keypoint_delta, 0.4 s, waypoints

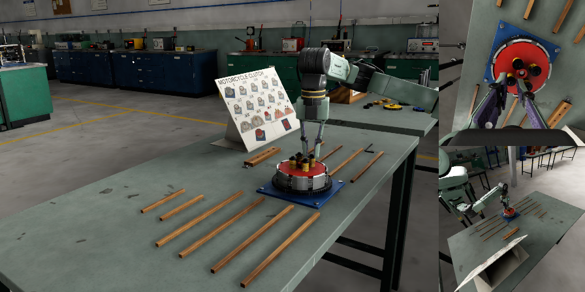R 244 351 997, 0 100 0, -95 0 30, 18. Base. Camera 468, -1 31 95, 100 4 0

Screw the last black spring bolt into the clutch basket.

R500500498494501534507501464
